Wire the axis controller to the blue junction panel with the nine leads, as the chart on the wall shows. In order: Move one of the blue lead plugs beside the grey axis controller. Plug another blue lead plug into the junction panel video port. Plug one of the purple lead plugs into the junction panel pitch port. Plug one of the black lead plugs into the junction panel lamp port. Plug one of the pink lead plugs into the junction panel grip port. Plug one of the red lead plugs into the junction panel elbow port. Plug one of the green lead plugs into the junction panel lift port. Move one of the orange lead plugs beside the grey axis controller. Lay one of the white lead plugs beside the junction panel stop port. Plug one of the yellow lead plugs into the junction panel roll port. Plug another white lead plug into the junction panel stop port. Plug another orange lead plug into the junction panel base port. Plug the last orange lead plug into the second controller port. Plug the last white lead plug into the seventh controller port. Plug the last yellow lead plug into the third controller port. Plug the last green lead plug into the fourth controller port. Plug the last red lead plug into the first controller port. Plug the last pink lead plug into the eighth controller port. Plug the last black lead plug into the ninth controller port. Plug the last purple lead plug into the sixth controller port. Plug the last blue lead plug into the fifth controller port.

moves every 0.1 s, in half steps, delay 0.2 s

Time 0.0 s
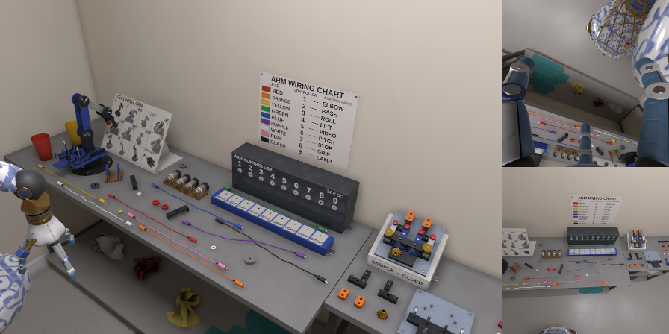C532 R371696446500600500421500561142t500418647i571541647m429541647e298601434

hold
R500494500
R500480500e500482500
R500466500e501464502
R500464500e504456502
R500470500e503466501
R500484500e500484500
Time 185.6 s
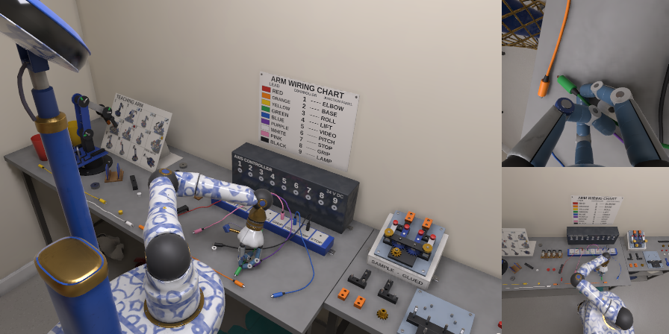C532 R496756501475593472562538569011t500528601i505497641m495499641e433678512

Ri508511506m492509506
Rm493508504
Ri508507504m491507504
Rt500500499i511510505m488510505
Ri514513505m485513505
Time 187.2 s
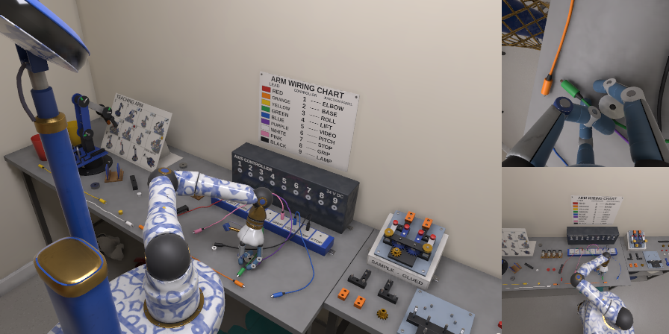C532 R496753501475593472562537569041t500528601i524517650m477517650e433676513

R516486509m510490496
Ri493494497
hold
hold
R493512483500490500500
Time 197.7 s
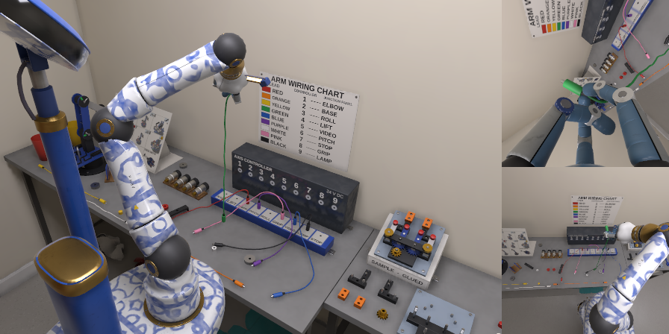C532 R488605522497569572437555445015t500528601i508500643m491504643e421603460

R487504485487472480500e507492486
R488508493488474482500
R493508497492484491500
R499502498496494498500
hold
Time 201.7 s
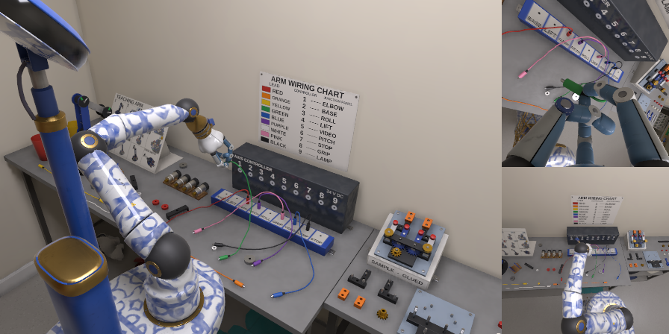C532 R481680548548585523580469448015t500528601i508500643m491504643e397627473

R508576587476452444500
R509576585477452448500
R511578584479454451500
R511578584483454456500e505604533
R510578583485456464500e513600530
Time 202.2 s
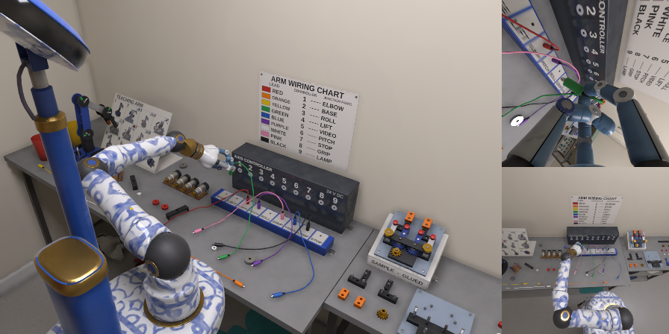C532 R485702574576554536558419500015t500528601i509501643m491503643e391660487

R510580575490464471500e523588530
R508586555497476481500
R503586534499486491500
R500578514
R497568499
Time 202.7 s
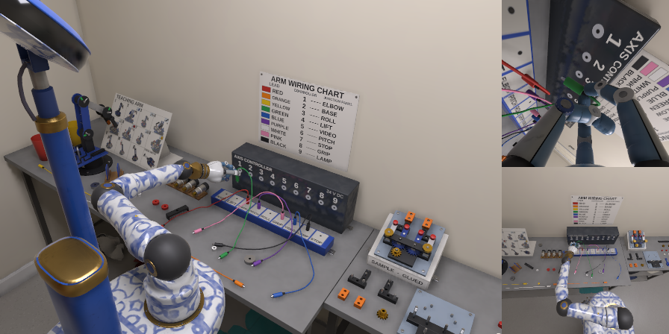C532 R487724593575538553531408522015t500528601i509501644m491503642e397685494

R486542483
R478516471
R485504478
R496502491500500500500
hold
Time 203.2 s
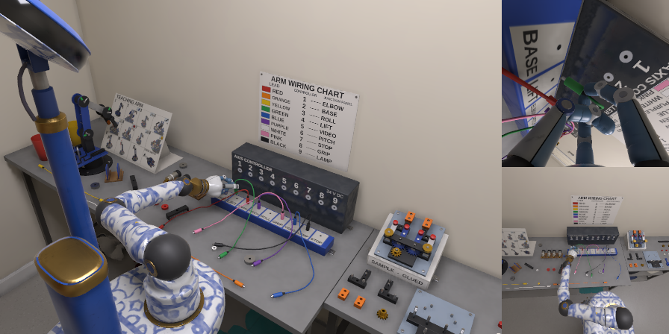C532 R485736591574538555530407522015t500528601i509501644m491503642e395692491

R500498500
hold
hold
R511502498504500517500
R519506492507500532500
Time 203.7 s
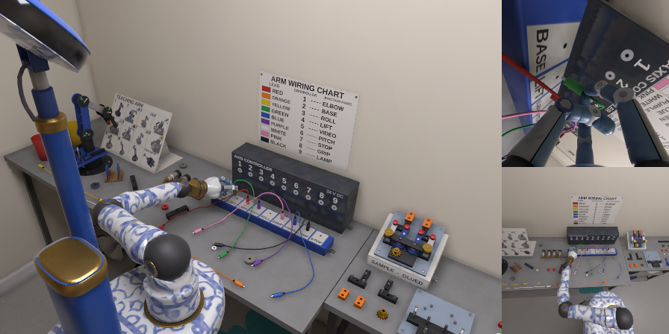C532 R484736590574538555530407522015t500528601i509501644m491503642e394692490

R517508493503500527500
R509510496502500513500
R503512498500500507500
R499514498499500503500
hold
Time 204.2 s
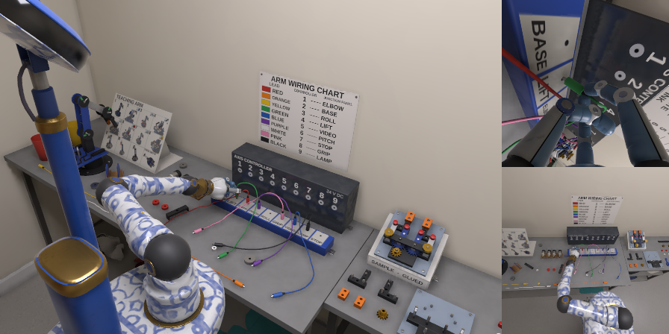C532 R487739589567548557547414519015t500528601i509502644m492504642e399674496

hold
hold
hold
R501510497
R499516496
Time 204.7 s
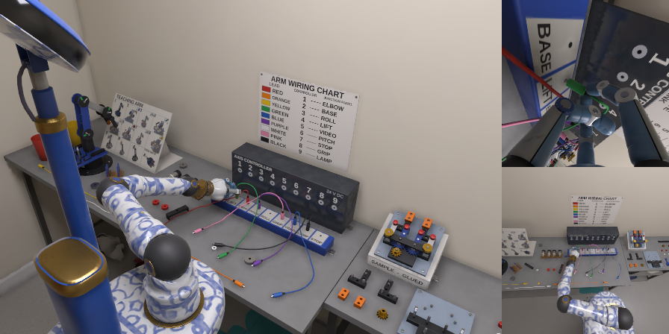C532 R487740589567548557547414519016t500528601i510504645m493506642e399675496

R498520497
R499522498
R500524500
R500524500i486494493m511490492
Rm512491492
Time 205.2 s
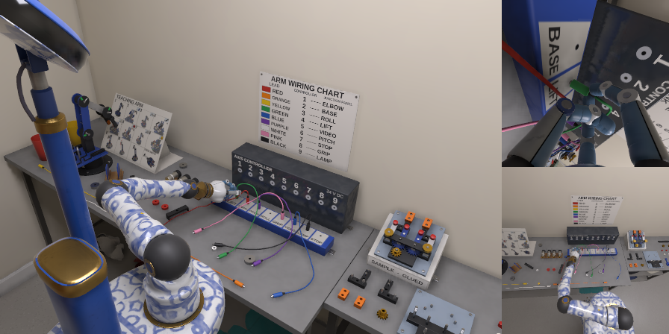C532 R486742588567548557546413519020t500528601i511509646m494510643e398677495

hold
R503504501t500500501m512489492
R504494502i486492492m511489492
R504492502m512491492
R501492502
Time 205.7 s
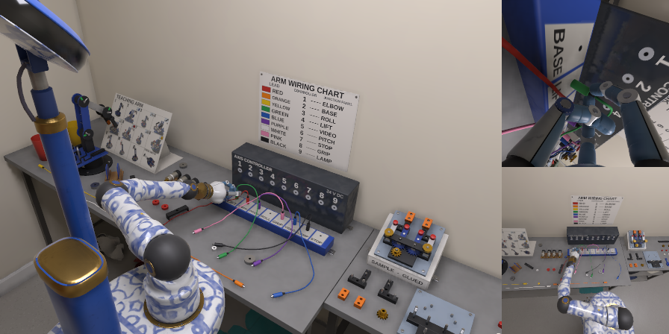C532 R486742588567548557546413519019t500528602i511507646m493508642e398677496

R500494500
hold
hold
Rt500500499i506503500m495504501
Ri509505499m490506500
Ri509506499m491505499
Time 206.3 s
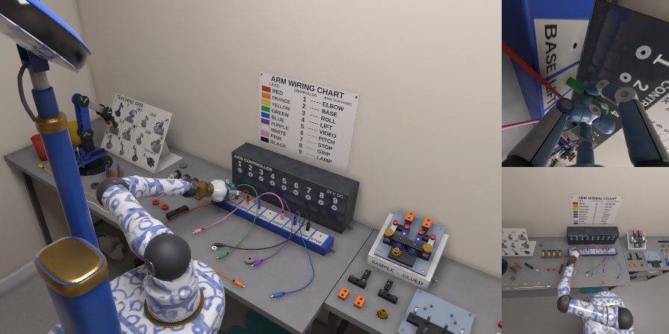C532 R487741588567549556547414519016t500528602i511503645m493504642e399676496

Rt500500501i505504500m491505501
Ri498501502m498501504
Ri495499503m502499504
Ri495499502
Rm502499502
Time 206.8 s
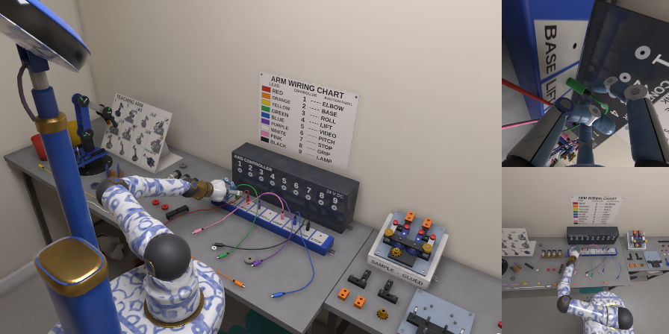C532 R486741588567549556547414519030t500528602i519509644m483510643e399676496

hold
Ri499500500
hold
hold
hold
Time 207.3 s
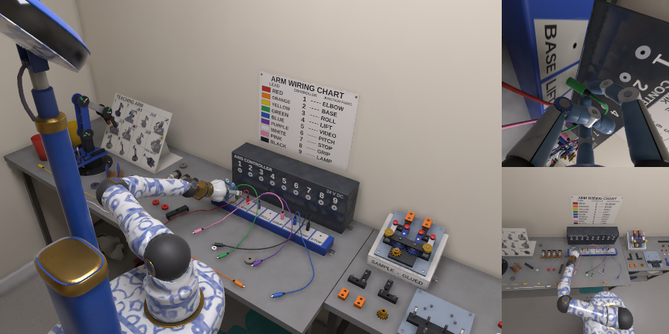C532 R487741588567549556547414519024t500528602i514508646m486508646e399676496

R486480486
R473460467
R484454451502506503500
R506456441506514508500
R531460428513528515500
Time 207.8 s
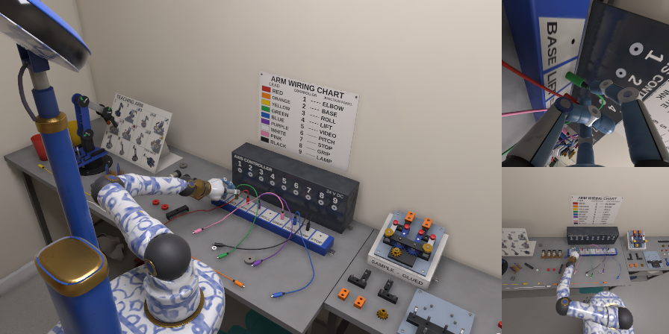C532 R483735583567549557547414519024t500528602i514508646m486508646e394668491

R548464417520542523500
R554466415528552527500
R555468420533560528500
R551470425537562526500
R551474425540562524500
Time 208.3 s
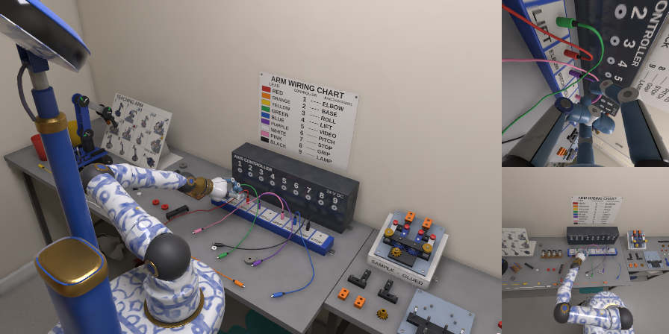C532 R493725562574554541564425484024t500528602i514508646m486508646e392659487

R551478422542562523500
R550480420542562520500
R550486420543562517500
R550492420546562515500
R550496420547562512500
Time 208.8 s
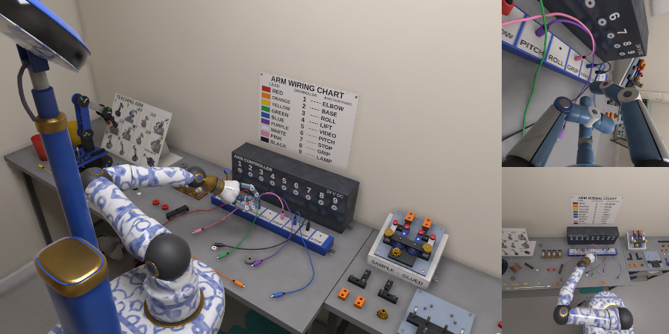C532 R506720542578559521554453430024t500528602i514508646m486508646e391662487

R547500420544560511500
R546502421546560510500
R546504421547560509500
R546504421544560509500
R546504421544560509500
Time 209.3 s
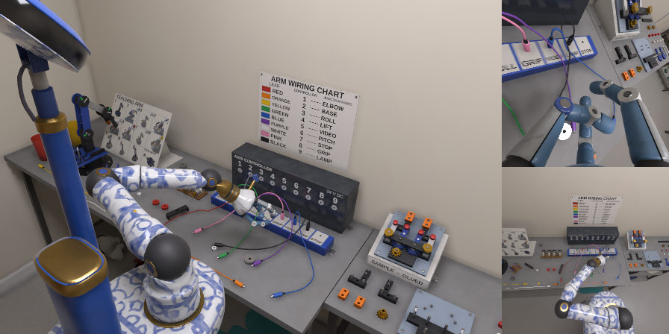C532 R521719517576565501500502400024t500528602i514508646m486508646e397664494

R546504421543560507500e551492536
R544504422543560507500e556492537
R545504424543562507500
R545504424541562506500
R544504422541562506500
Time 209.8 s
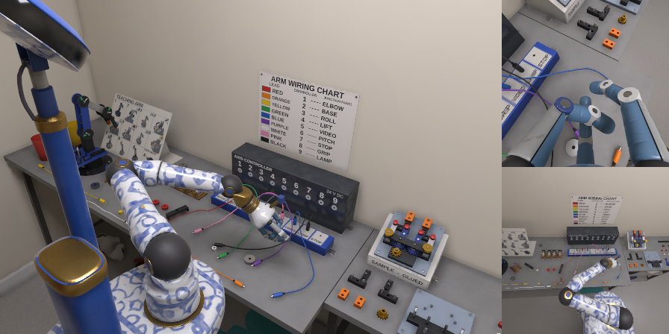C532 R533721495567573488445539426024t500528602i514508646m486508646e413660504

R542502423539564508500e592478530
R544502425536566507500
R545502427534566508500
R545504424533566509500
R546504421530566509500e622486502
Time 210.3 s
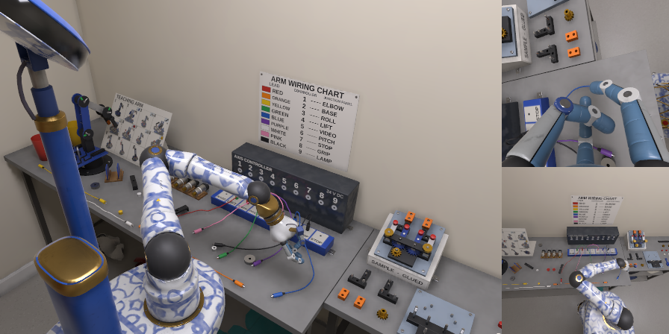C532 R545722474551583480414551490024t500528603i514508646m486508646e440653511

R551504410526562509500e633494493
R555504403520556508500
R548504414513536505500
R535502438506516501500
R517500467
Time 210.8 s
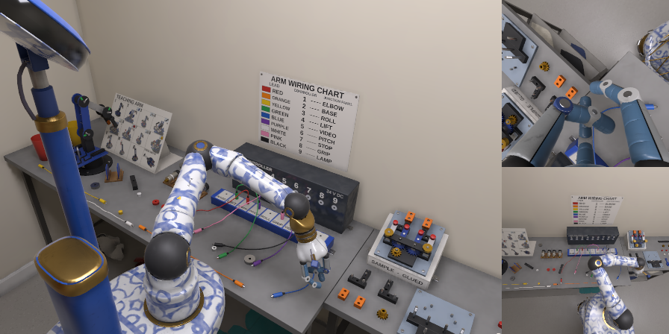C532 R557723452533592478421539548024t500528602i514508646m486508646e469650509

R505500489
hold
hold
B500501500
B500506500
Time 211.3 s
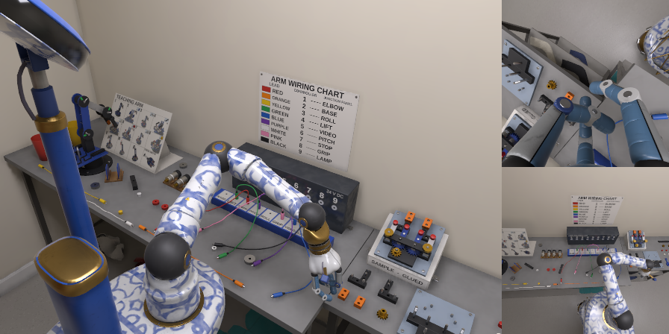C532 R562724443530593478425538554024t500528602i514508646m486508646e480649505

B499513500
B499520500
B499526500
B498532500
B498538500
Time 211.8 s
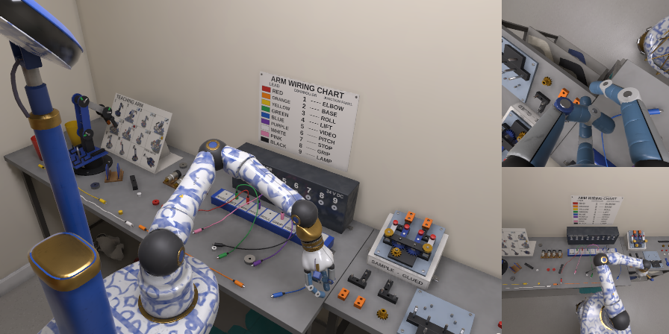C532 R556724447530593478425538554024t500528602i514508646m486508646e475649509

B497542500
B497545501
B497549501
B497551500
B497551500
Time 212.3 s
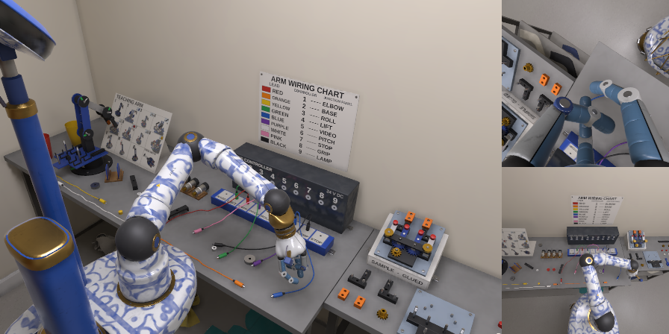C532 R535724462531593478425538554024t500528603i514508646m486508646e453649524

B497551500
B497550500
B497548500
B498545500
B498541500
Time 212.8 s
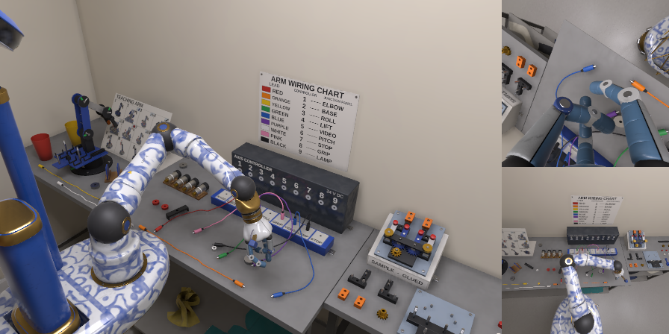C532 R512724478531593478425538554024t500528602i514508646m486508646e430649540

B498536501
B498530501
B498524500
B499518500
B500512500
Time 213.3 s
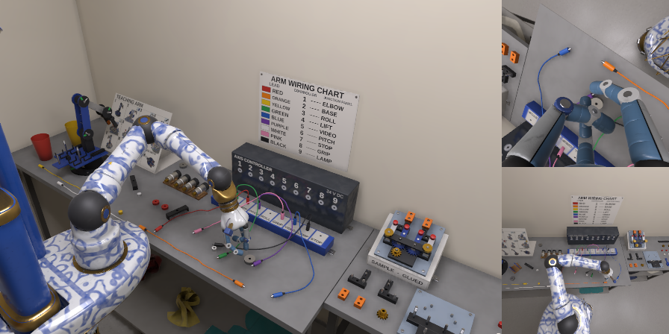C532 R498724488531593478425538554024t500528602i514508646m486508646e416649549

hold
hold
hold
hold
hold
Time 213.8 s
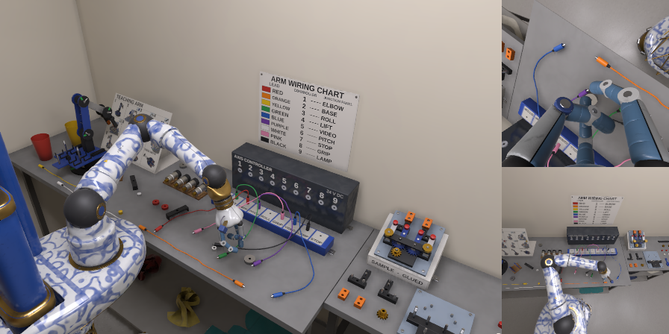C532 R494724491531593478425538554024t500528603i514508646m486508646e412649552

hold
R478520503
R455546509
R453568510
R463580506e487534513
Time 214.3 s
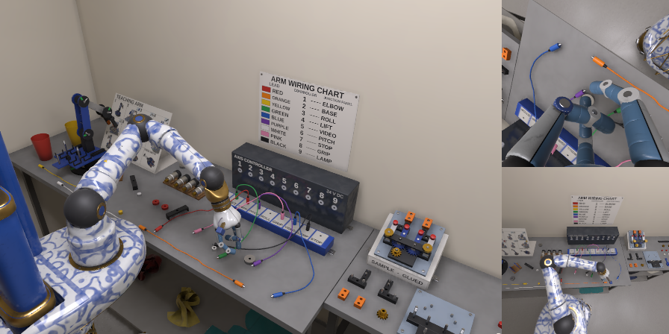C532 R491727491531593478425538554024t500528602i514508646m486508646e410649553

R479574502e501544512
R491560501
R497534499
hold
hold
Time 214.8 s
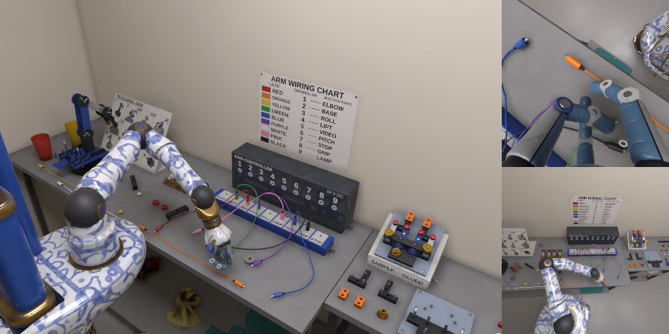C532 R484746492530593478425538554024t500528602i514508646m486508646e408658556

hold
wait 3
R498498501
hold
hold
hold
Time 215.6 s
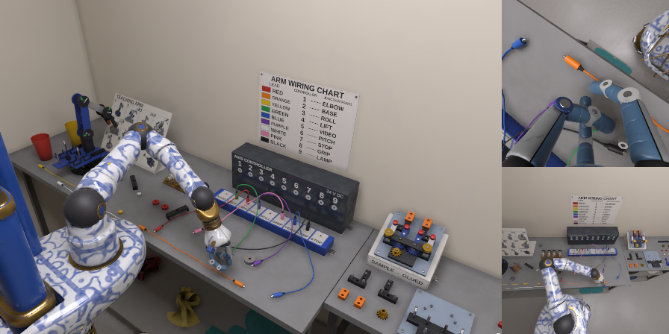C532 R484746493531593478425538554024t500528602i514508646m486508646e408659556

R512512482500498500500
R524524464500496500500
R526530463
R520532469500498500500
R512532482500498500500e529532490
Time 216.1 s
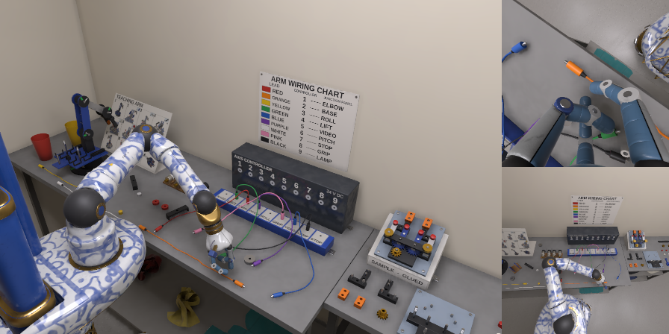C532 R487750488531593478424538553024t500528602i514508646m486508646e416662554

R507528493e512526499
R502516496e504514502
Ri500501501
R502506499i501502502m499502502
Ri502504503m499504503
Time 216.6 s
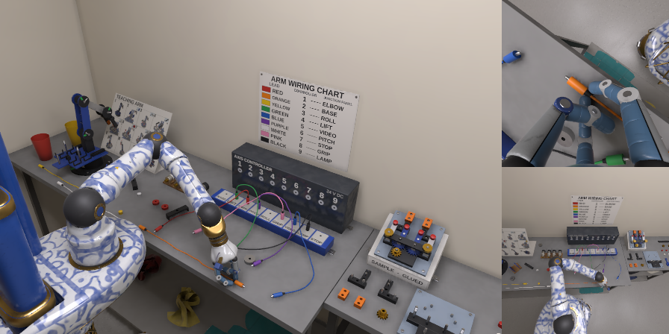C532 R490756484531593479423538552022t500528603i513507646m487507645e420666553

Ri503505504m498505504
R502508499i504507504m497506504
Rt500500499i505507504m496507504
hold
hold
